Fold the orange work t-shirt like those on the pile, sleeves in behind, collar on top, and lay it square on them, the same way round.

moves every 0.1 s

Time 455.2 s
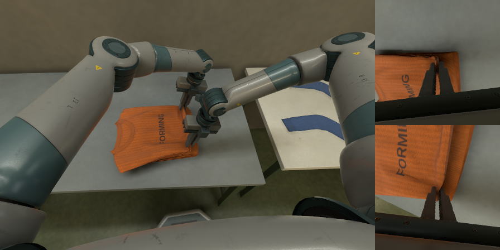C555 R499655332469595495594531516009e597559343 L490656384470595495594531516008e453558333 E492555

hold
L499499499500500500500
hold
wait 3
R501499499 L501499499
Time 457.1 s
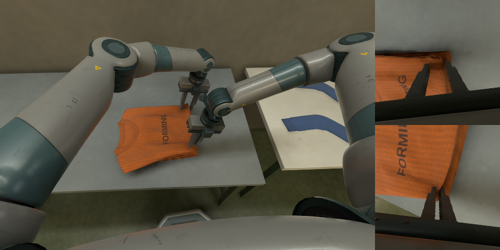C555 R502655332470595495594531516009e601558342 L495655384476597496596524516041e453558333 E492555

L508496500501500492509
L509495500501500492500
L508492500502500491500
L506488499502500492500
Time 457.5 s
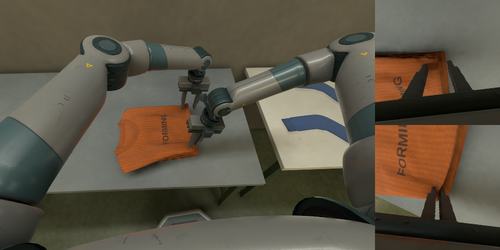C555 R502655332470595495594531516009e601558342 L498654385485599497597515516050e448557334 E492555

L501484499501500493503
L499478499501500494500
L499475499501500494500
L499475499501500494500
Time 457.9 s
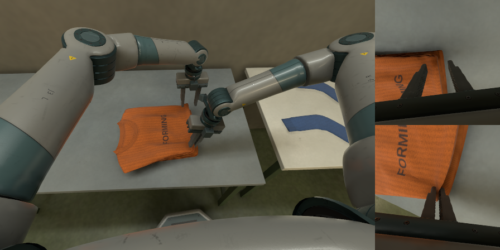C555 R502655332470595495594531516009e601558342 L499649385492600499598508517053e441552335 E492555

L497476498501501494500
L494480497500506496500
L490484495500511497500
L485487492499515499500
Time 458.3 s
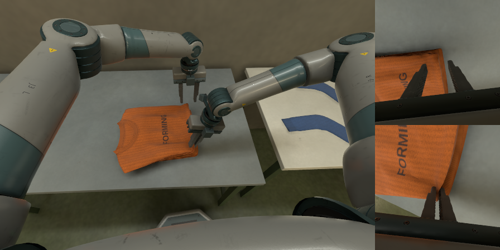C555 R502655332470595495594531516009e601558342 L498641384498600500599502511053e434548335 E492555

L478488489499517499500
L471489485499518500500
L465489482500518499500e460489495
L461490479500517499500e457487493
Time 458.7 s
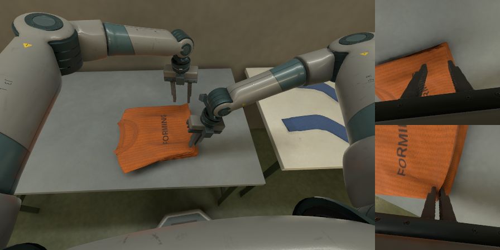C555 R502655332470595495594531516009e601558342 L489638380499600500600501490053e423545334 E492555

L459490477500517499500
L458491475499517500500
L457492475499518500497
L458493474499518500500
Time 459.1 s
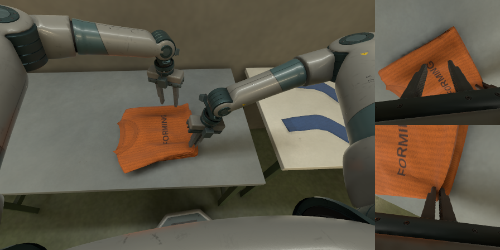C555 R502655332470595495594531516009e601558342 L475635373500600500595501470050e407541330 E492555

L460495473499518500500
L464496473499517500500e464494485
L468497474500517500500
L473498473500517500500
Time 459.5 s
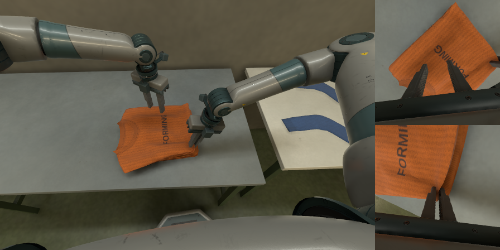C555 R503655332470595495594531516009e601558342 L463633364500600500587500451050e393538324 E492555

L476500471499518500500
L477502468499518500500
L477503465499517500500
L478505461500517500500
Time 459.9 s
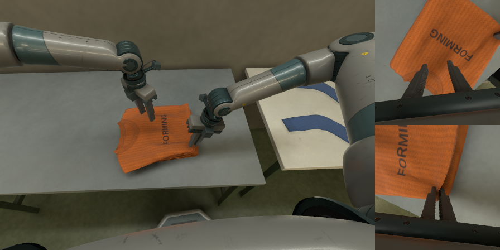C555 R503655332470595495594531516009e601558342 L456634355500600500576500436050e382538319 E492555

L478506459500517500500e475499483
Re497498502 L479506457500518500500e475500483
L480506457499518500497
R500499499499499500500 L481507458499518500500
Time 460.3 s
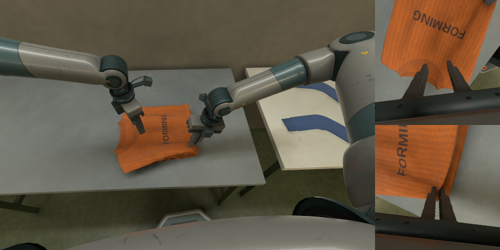C555 R503655332470595495594531516009e601557342 L447636340500600501559500420047e373537312 E492555

L483507459499517500500
L484507461500517500500
R500500498500500500500 L486506464500517501500
L488506469500518501500
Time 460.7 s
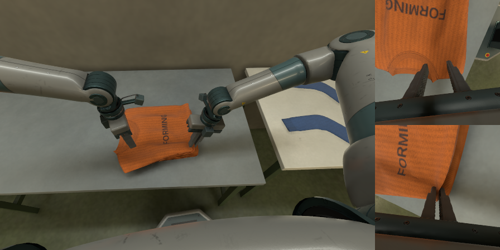C555 R503655333470595494594531516009e601557342 L442639327500600500542500409047e366539306 E492555

L491505474499518500500
R500499499 L493504480499517500500
L495502486499516500500e496497496
L498501492500512500500
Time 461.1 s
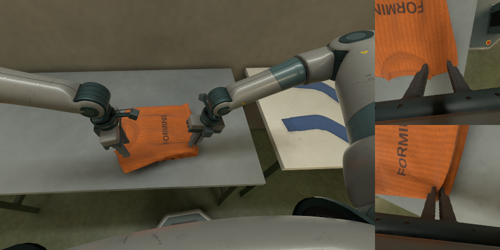C555 R503655332470595494594531516009e601557343 L439640320500600500522500402047e363540303 E492555

L499499496
L500499498
hold
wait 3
L502500500
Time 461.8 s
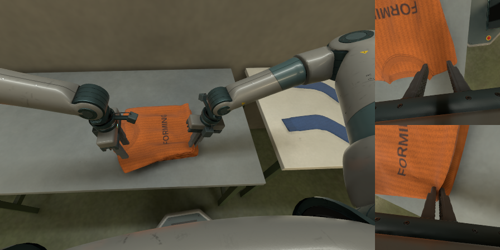C555 R502655332470595494594531516009e601557343 L439641319500600500516500401047e362539303 E492555

hold
hold
hold
hold
L500501499
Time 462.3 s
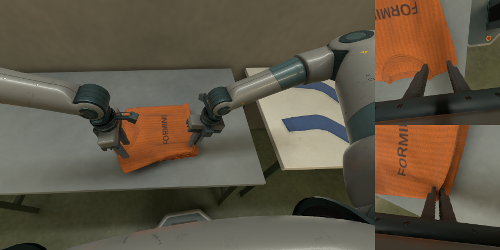C555 R502655332470595494594531516009e601557343 L439641319500600500517500401047e363539304 E492555

L500505499500500500497
L499512499
L499518498
L499525498
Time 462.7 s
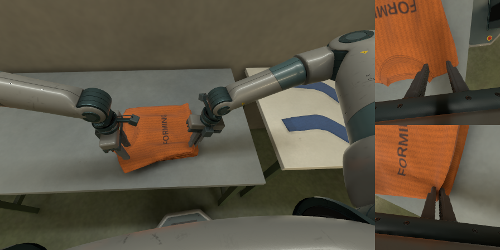C555 R502655333470595494594531516009e601557343 L439645319500600500517500401044e363542304 E492555

L499528498
L499528499
L499525499
L499519499
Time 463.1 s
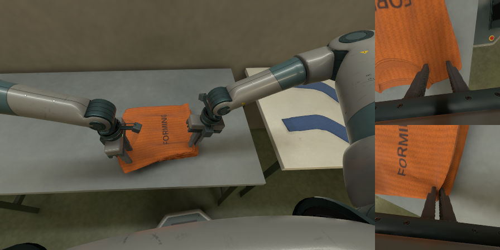C555 R503655332470595494594531516009e601557343 L438654319500600499517499401044e364549305 E492555

L499512499501500501500
L500506499
L500502499501500500497
L500501499500500500508
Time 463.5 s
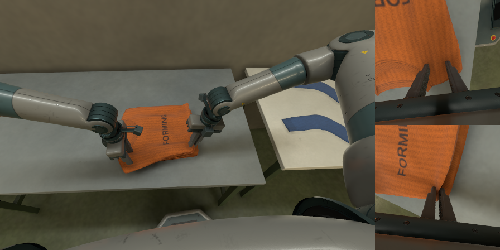C555 R502655333470595494594531516009e600557343 L438657319500600500517500401041e364551305 E492555

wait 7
L500501499
hold
hold
hold
hold
L499501499
hold
hold
L500502499
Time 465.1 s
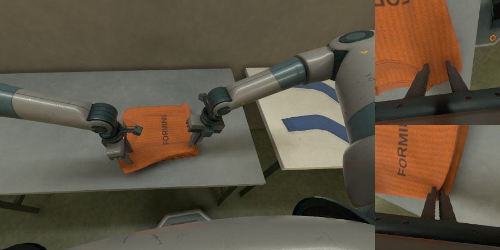C555 R502655333470595494594531516009e600557343 L438657319500600500517500401042e364552305 E492555

hold
L500501499
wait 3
L499501500501500500495
L499501501
L499501502501500500495
